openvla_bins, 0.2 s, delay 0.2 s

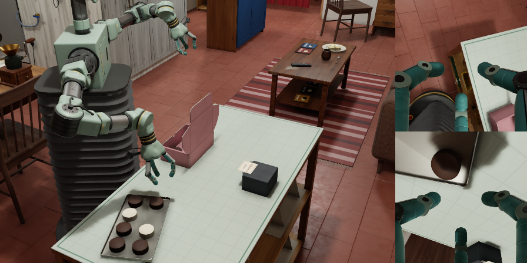R -139 171 1664, 27 89 36, 49 -45 75, 61, tips 0 -38 146, 33 19 146, -33 19 146. L -48 -432 2263, 46 69 57, 88 -25 -41, 50, tips 0 33 147, 29 -17 147, -29 -16 147. Base. Camera 1097, -1 -86 -50

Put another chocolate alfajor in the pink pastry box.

127 136 130 131 124 131 109 128 128 128 128 128 128 128 128 128 128 128 128 128 128 128 90 128 128 128 128 128 128 128 128 128 128 128 128
